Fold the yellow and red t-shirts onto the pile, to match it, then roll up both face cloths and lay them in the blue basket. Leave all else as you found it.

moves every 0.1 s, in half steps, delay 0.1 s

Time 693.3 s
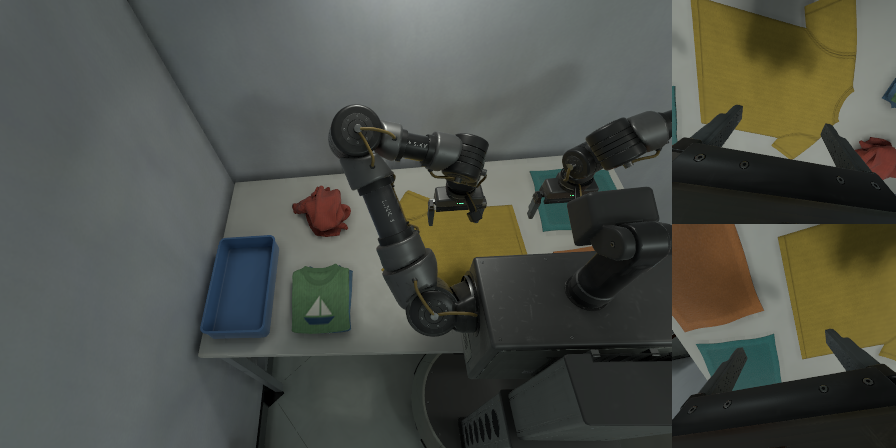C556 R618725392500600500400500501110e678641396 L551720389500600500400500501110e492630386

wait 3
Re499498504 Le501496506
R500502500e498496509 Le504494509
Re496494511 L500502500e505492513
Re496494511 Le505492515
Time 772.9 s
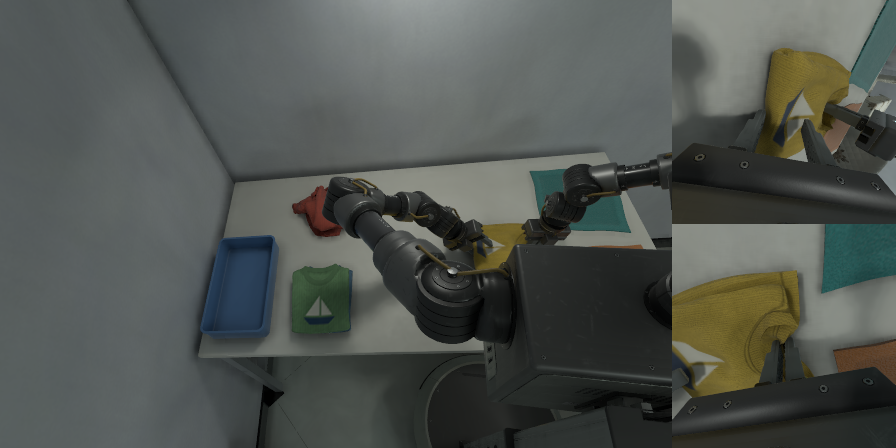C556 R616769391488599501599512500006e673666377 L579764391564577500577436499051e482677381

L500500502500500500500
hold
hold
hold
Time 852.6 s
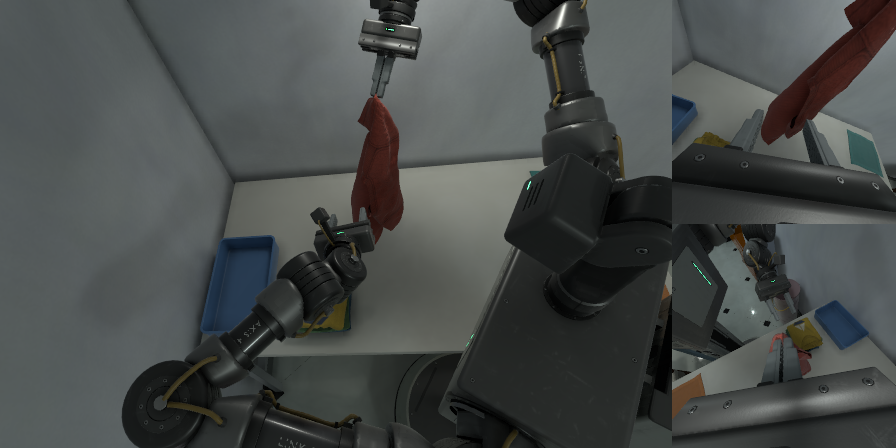C556 R504621402469566432406490532002e589598435 L486666365505544590599484503056e432624264

R487498495508470500500 L533452513524522515504
R487496495509470502500 L532452514524522515500
R487496497506472501500 L531454512524520515500
R494496499504482501500 L520468508517514511500
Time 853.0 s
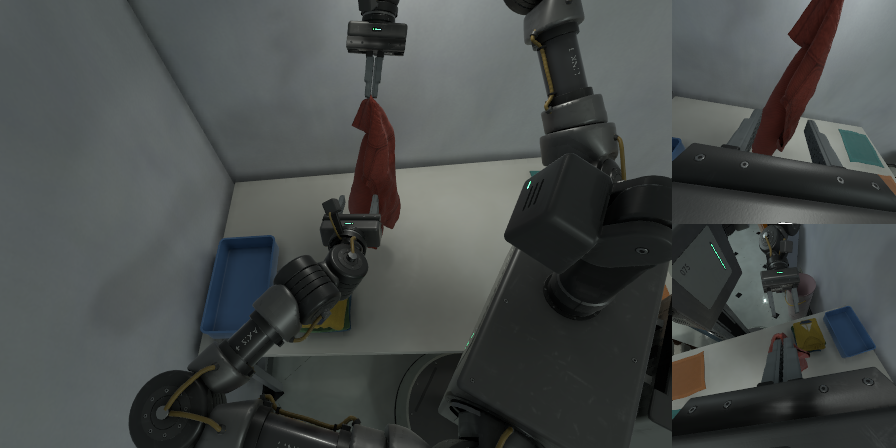C556 R502620401482569430402488514002e578586426 L491658368514532594599494487060e431631263

R498498500
hold
hold
hold
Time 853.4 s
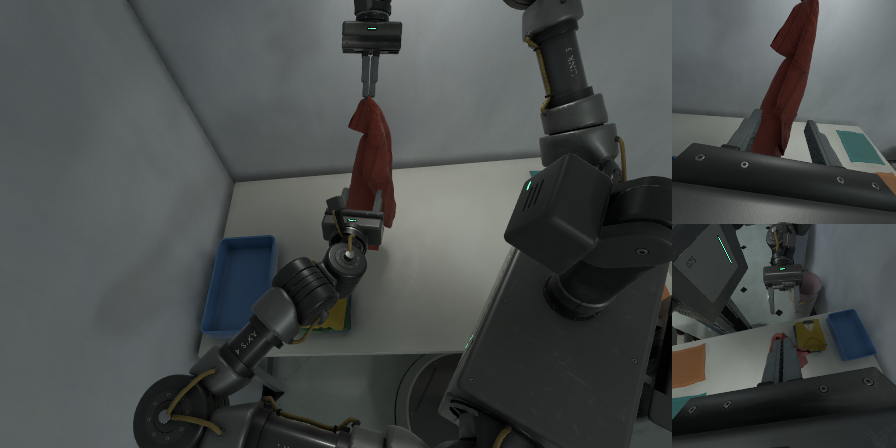C556 R501620401487571431401488506002e574581421 L494654369518526595598500481060e430634263

hold
hold
hold
hold
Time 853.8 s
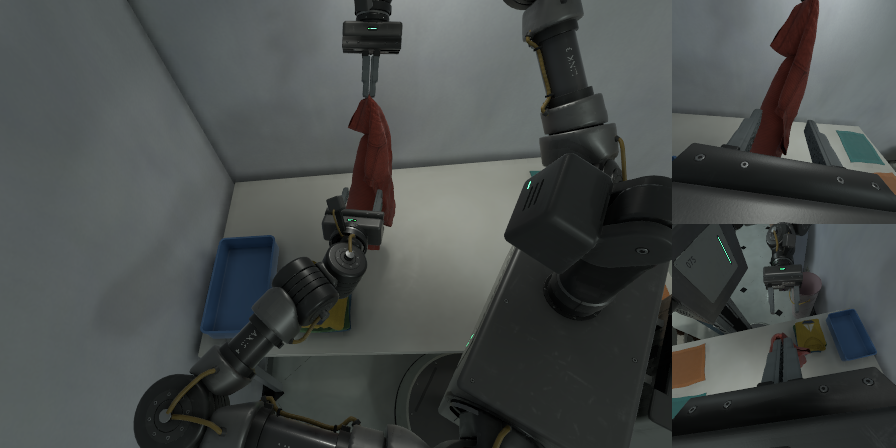C556 R501620401487571431401488506002e574581421 L494654369518526595598500481060e430635263

L500502500
hold
hold
hold
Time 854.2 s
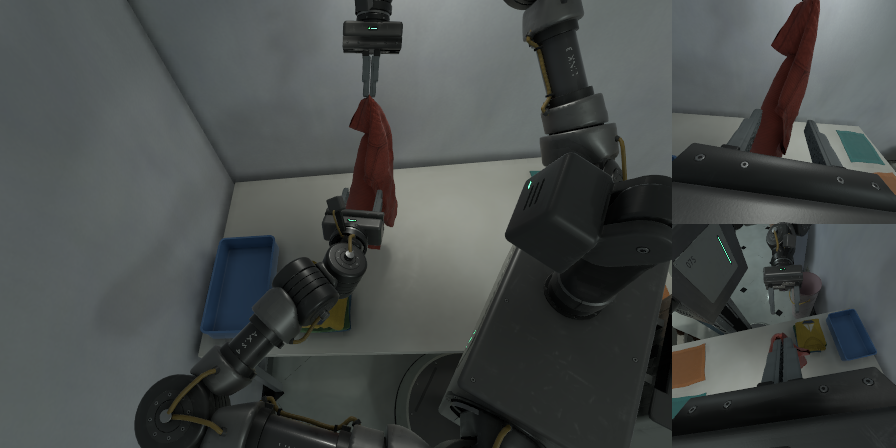C556 R501620402487571431401488506002e574581421 L494654369518526595598500481060e430635263

hold
hold
hold
hold
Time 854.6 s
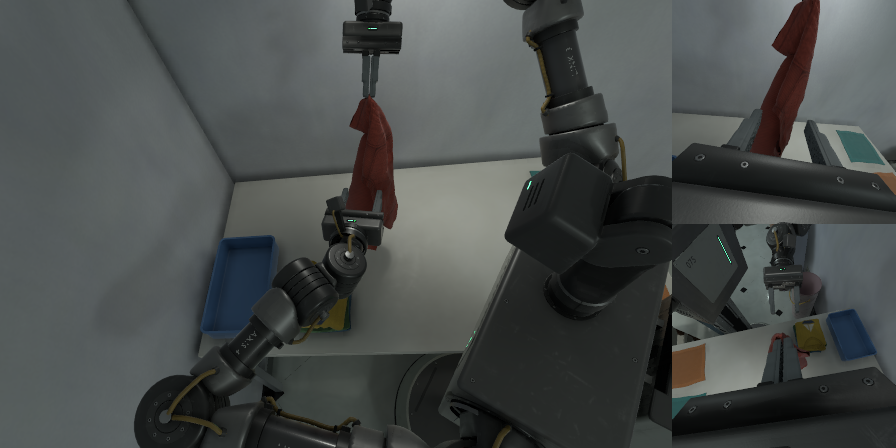C556 R501620401487571431401488506002e574581421 L494654369518526595598500481060e430635263

hold
hold
hold
hold
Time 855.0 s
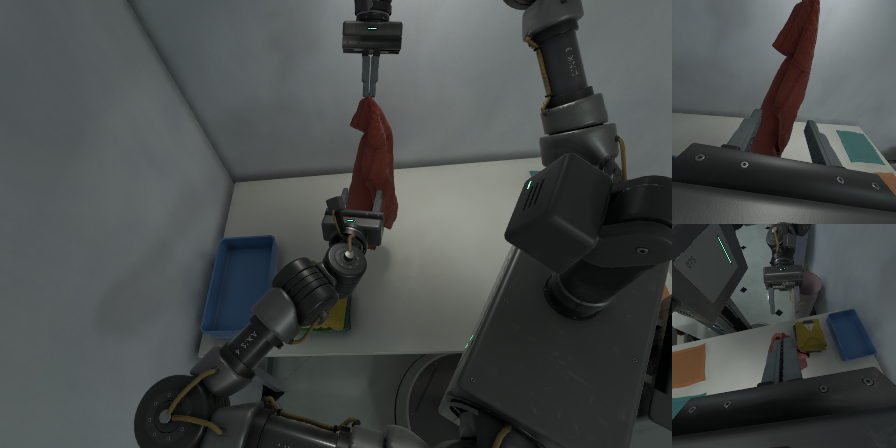C556 R501620401487571431401488506002e574581421 L494654369518526595598500481060e430635263

hold
hold
hold
hold
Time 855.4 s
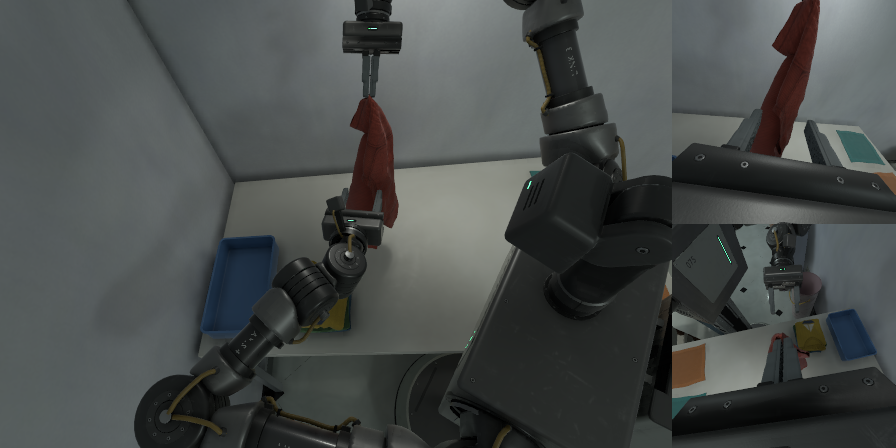C556 R501620402487571431401488506002e574581421 L494654369518526595598500481060e430635263

hold
hold
hold
hold
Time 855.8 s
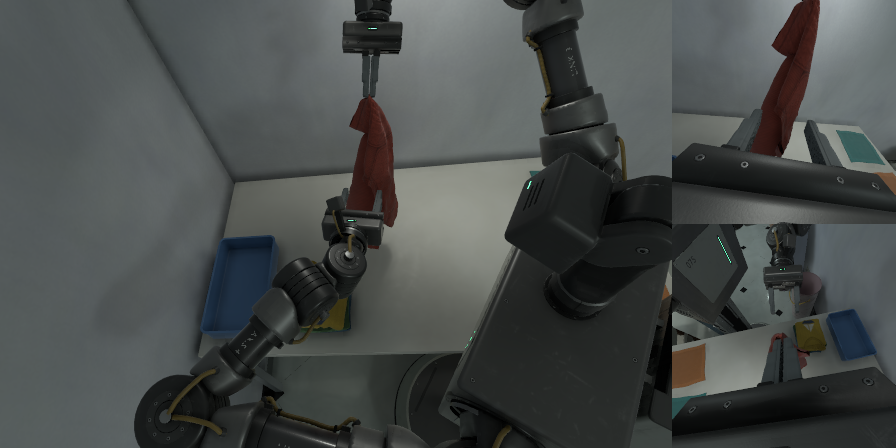C556 R501620401487571431401488506002e574581421 L494654369518526595598500481060e430635263

hold
hold
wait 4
L509484512
L518468527500502500497
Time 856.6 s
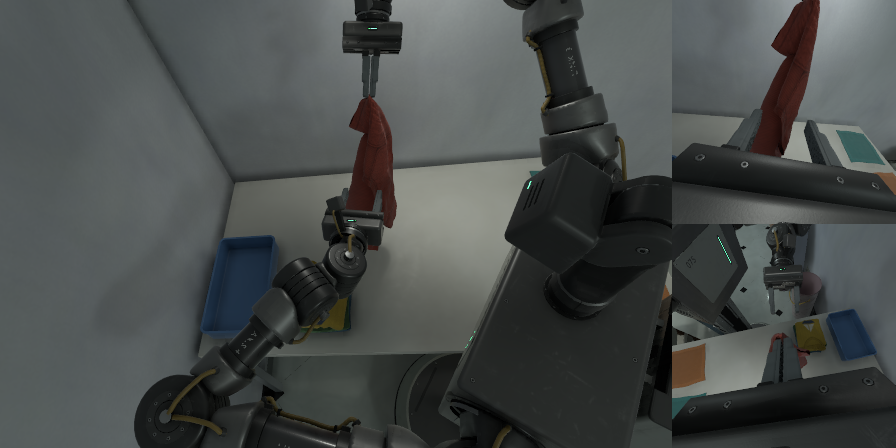C556 R501620401487571431401488506002e574581421 L494654369518526595598500481060e430635263

L524458536
L524464536500502500500
L522470536500504500500e518464535
L520476535
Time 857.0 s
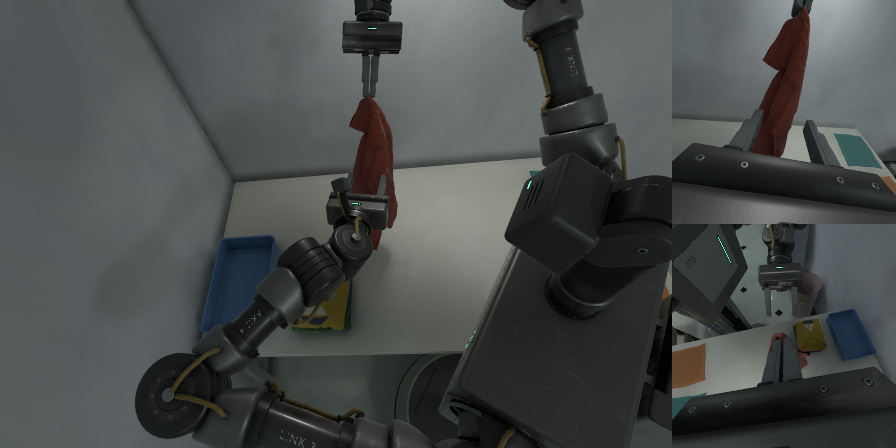C556 R501620402487571431401488506002e574581421 L498647375519526595598500480057e433628270

L515482534
L516490536500502500497
L514496538
L512500538
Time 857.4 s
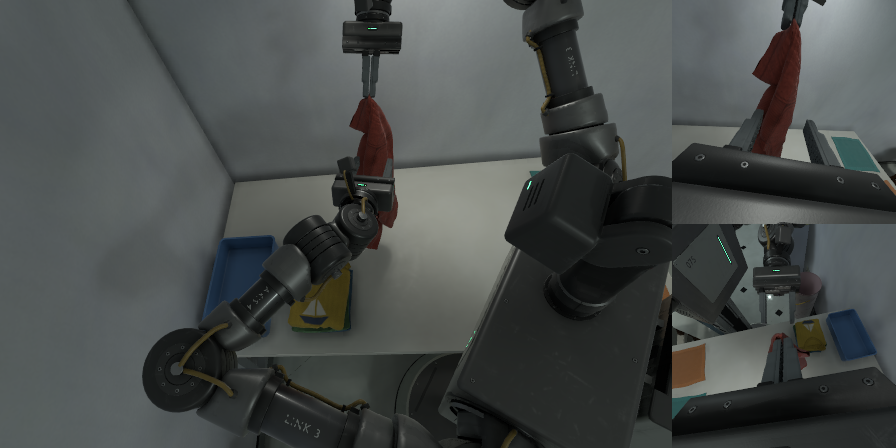C556 R501620401487571431401488506002e574581421 L501644382521526594598500478057e436624276

L510504539
L508508539
L508514539
L507516535
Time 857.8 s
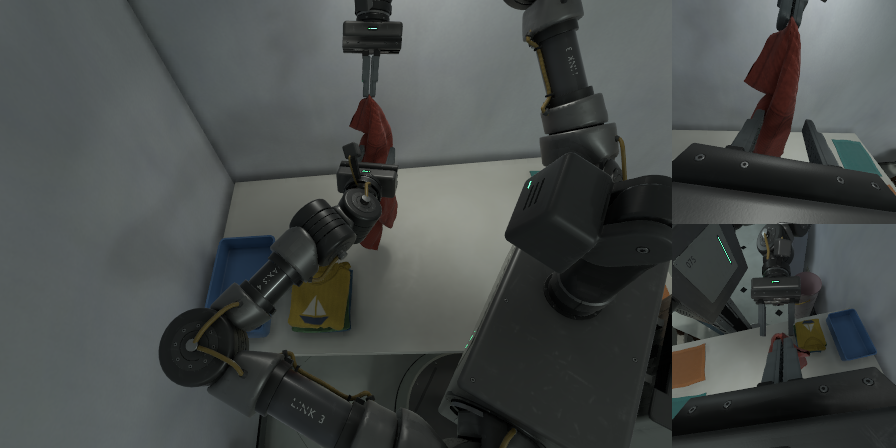C556 R501620402487571431401488506002e574581421 L503644390521526594597500478054e439625283

L505512523500500500497
hold
hold
hold
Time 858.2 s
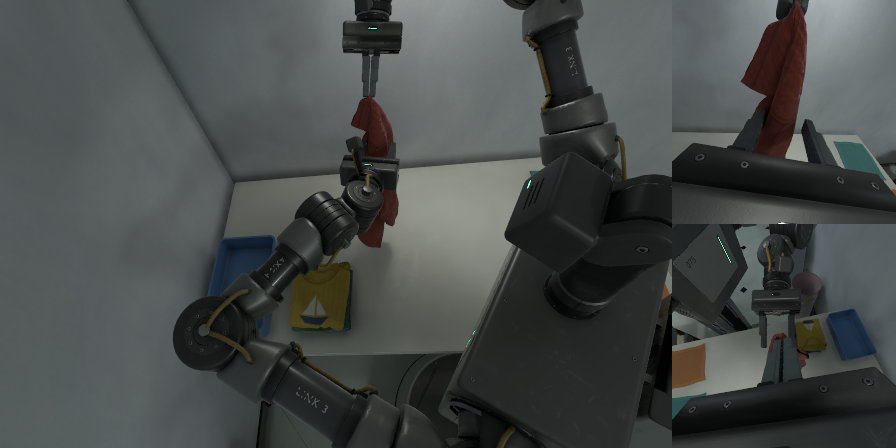C556 R501620402487571431401488506002e574581421 L504647395522526594597500478051e440628288

hold
hold
hold
hold
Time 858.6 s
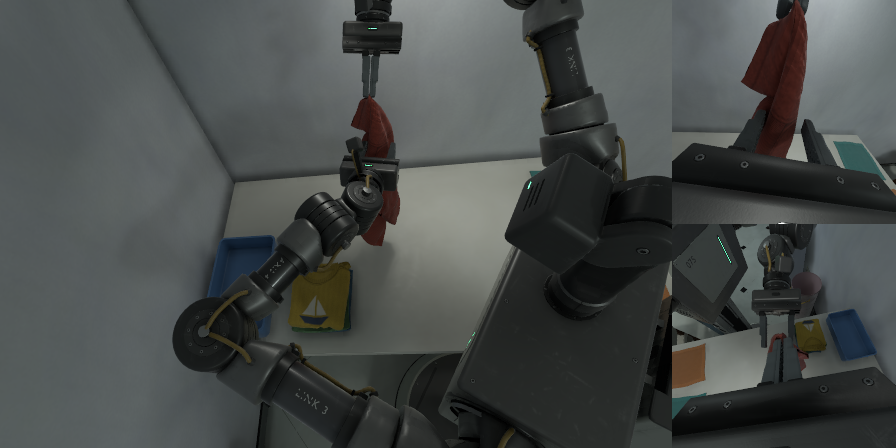C556 R501620401487571431401488506002e574581421 L504647395522526594597500478051e440628287

L500500500
hold
hold
hold
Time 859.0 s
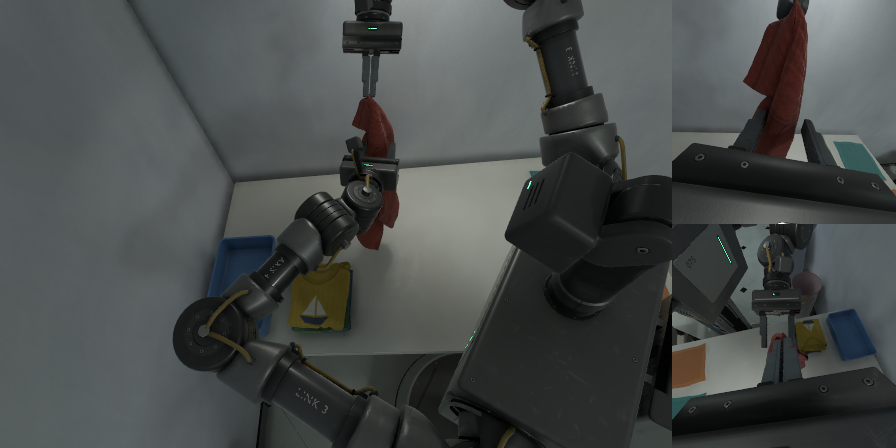C556 R501620401487571431401488506002e574581421 L504647395522526594597500478051e440628287

hold
hold
hold
hold
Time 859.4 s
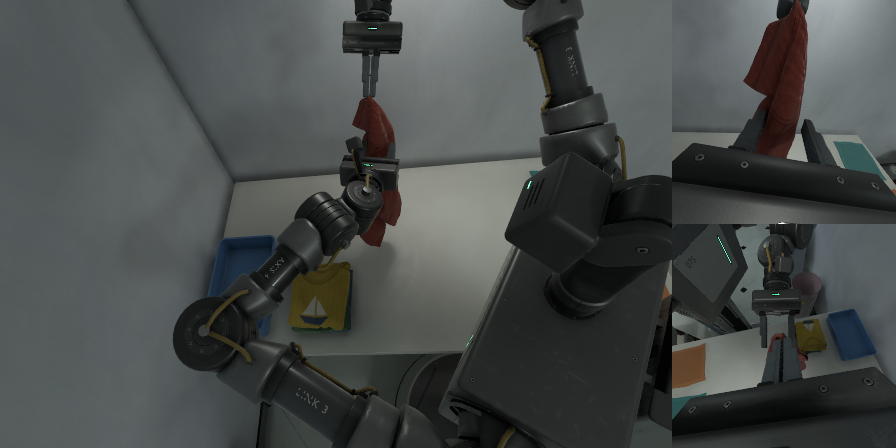C556 R501620402487571431401488506002e574581421 L504647395522526594597500478051e440628287

hold
hold
L500500500500500500491
hold
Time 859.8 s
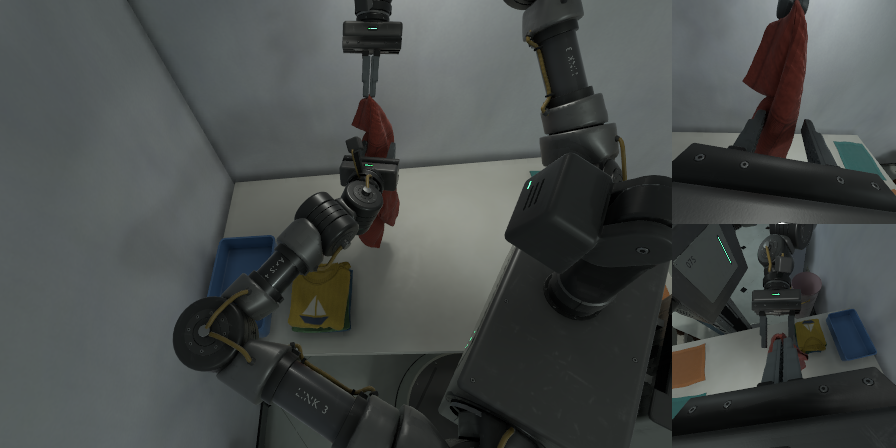C556 R501620402487571431401488506002e574581421 L504647395522526594597500478051e440628287

hold
hold
L500500500502500500489
hold
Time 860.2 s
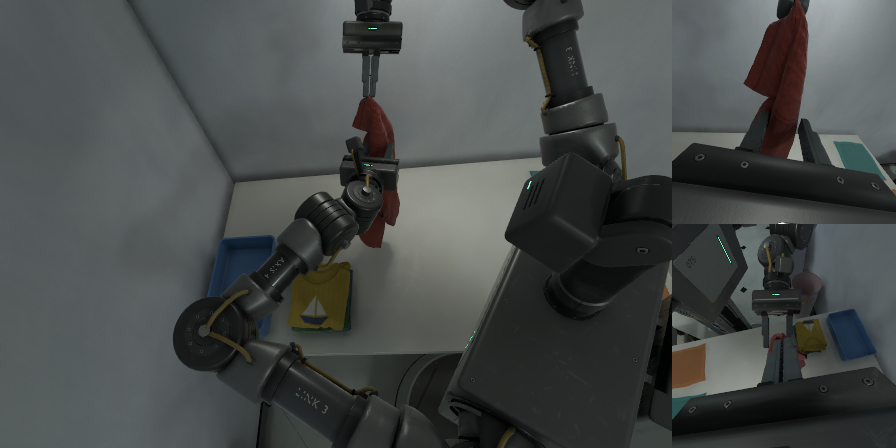C556 R501620402487571431401488506002e574581421 L504647395522526594597500478042e440628288

hold
hold
L500498498500500500490
hold
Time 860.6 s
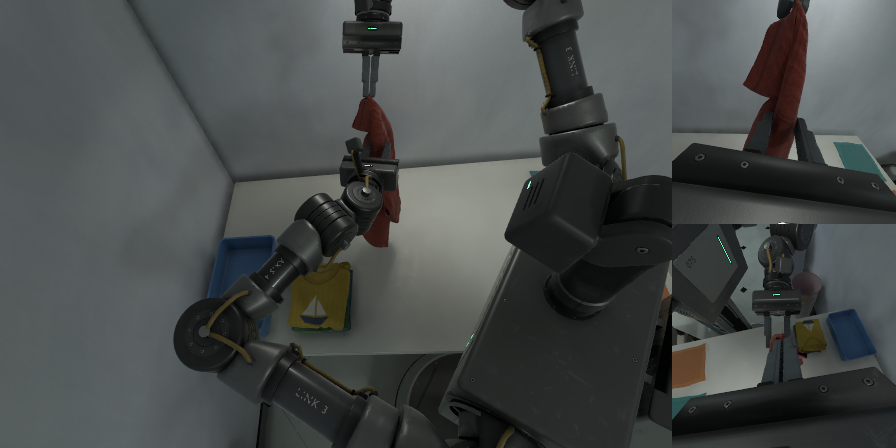C556 R501620402487571431401488506002e574581421 L504647395522525594597500478031e440629287

hold
hold
hold
hold
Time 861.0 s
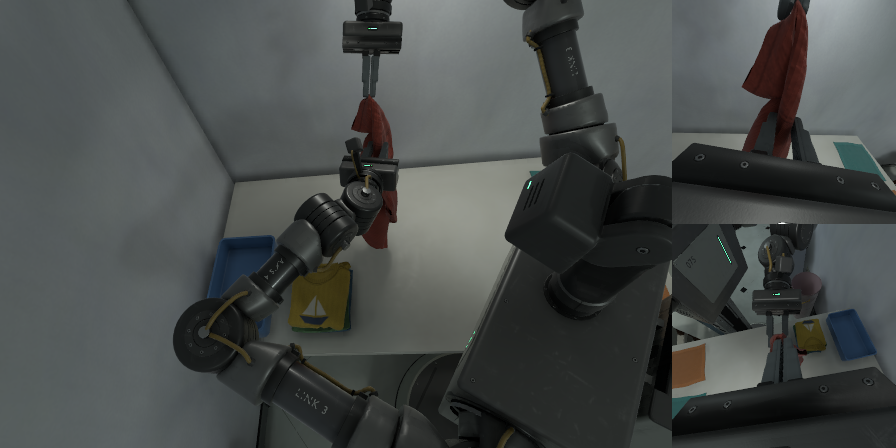C556 R501620401487571431401488506002e574581421 L504647395522526594597500478021e440629287

hold
L502500500
hold
hold
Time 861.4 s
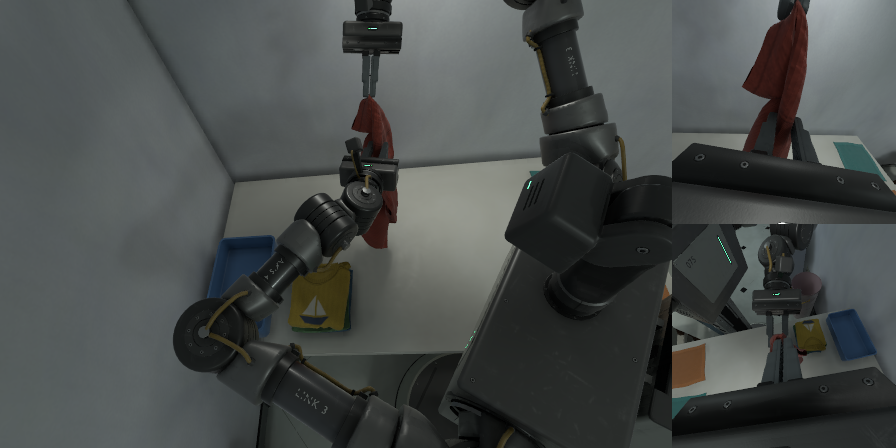C556 R501620402487571431401488506002e574581421 L504647395522526594597500478021e440629287

L500500500
hold
hold
hold
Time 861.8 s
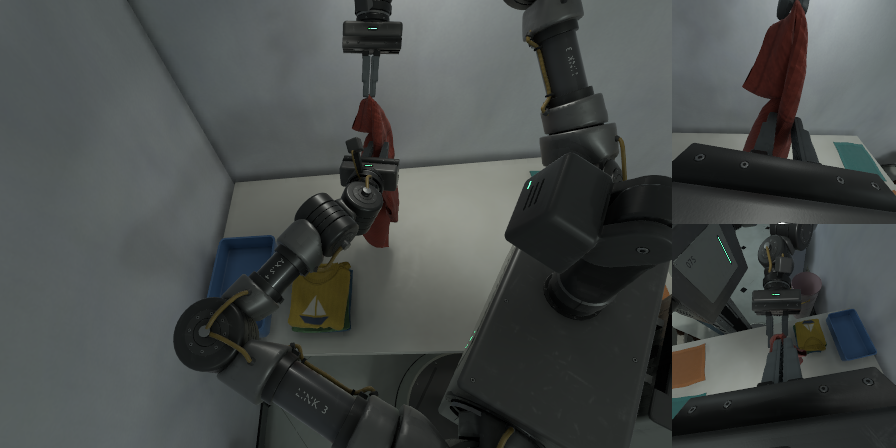C556 R501620402487571431401488506002e574581421 L504647395522526594597500478021e440629287

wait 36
L500500500500500500490
hold
hold
L500500500500500500497
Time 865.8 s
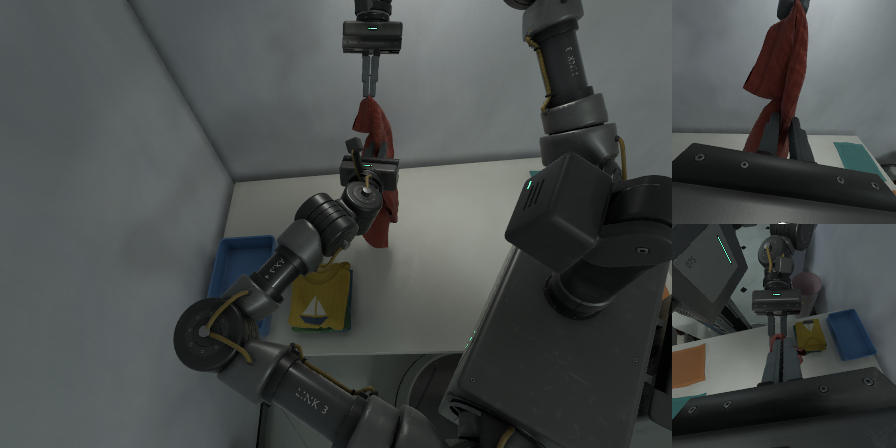C556 R501620402487571431401488506002e574581421 L504647395522526594597500478011e440629288

hold
L500498498500500500504
hold
hold
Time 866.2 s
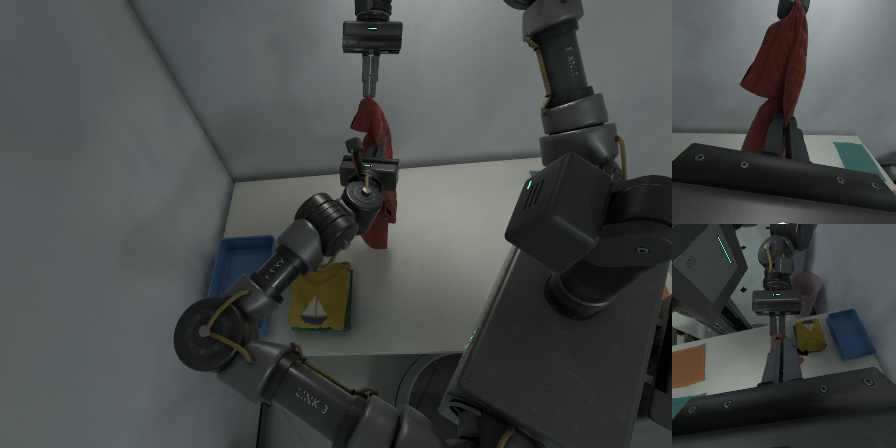C556 R501620402487571431401488506002e574581421 L504647395522526594597500478007e440629287

L500500500500500500495
L500500500500500500495
L502500500500500500495
hold
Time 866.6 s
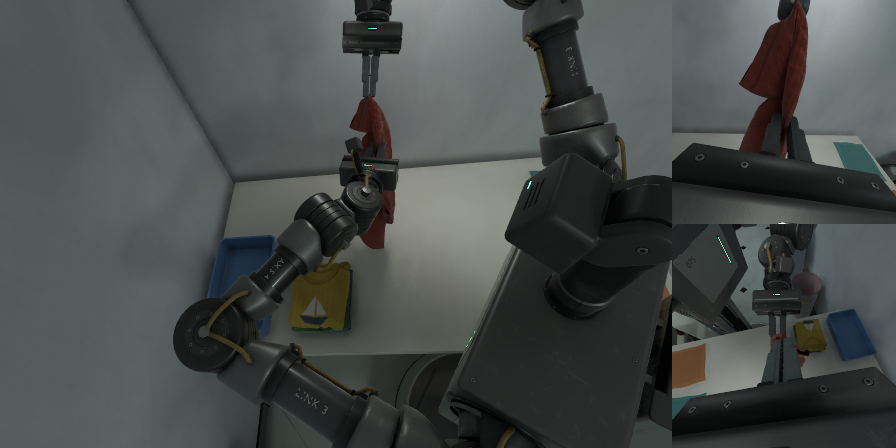C556 R501620401487571431401488506002e574581421 L504647395522526594597500478006e440629287

hold
hold
hold
hold
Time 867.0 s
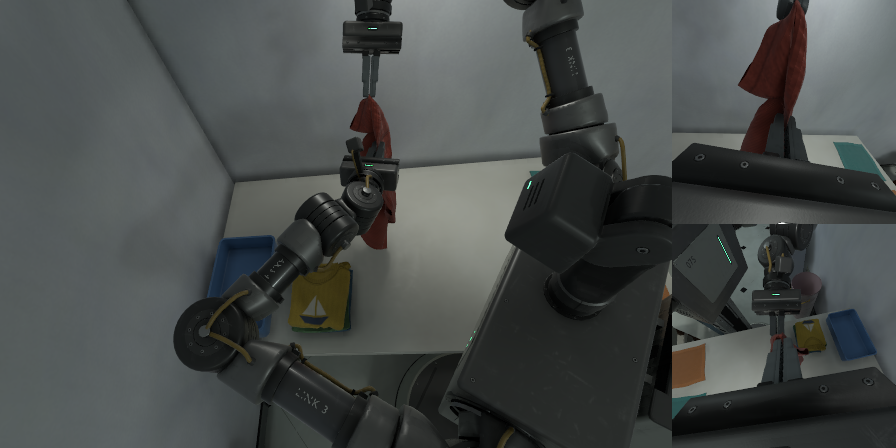C556 R501620402487571431401488506002e574581421 L504647395522526594597500478003e440629288

hold
hold
hold
hold
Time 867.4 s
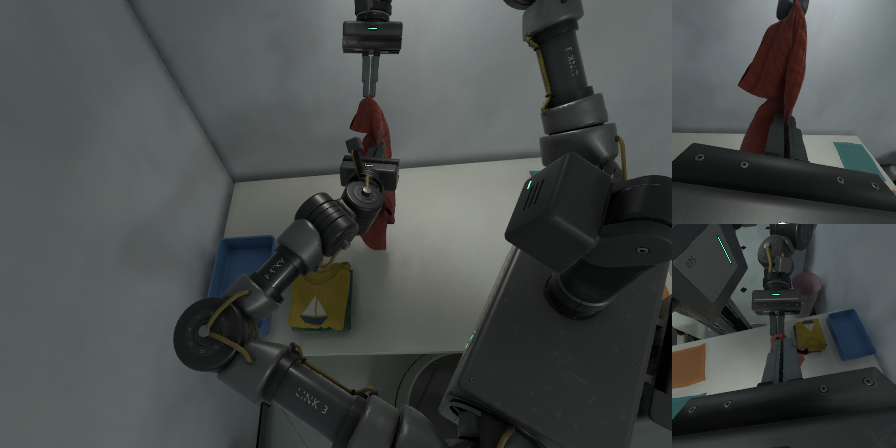C556 R501620402487571431401488506002e574581421 L504647395522526594597500478003e440629288

hold
hold
hold
hold
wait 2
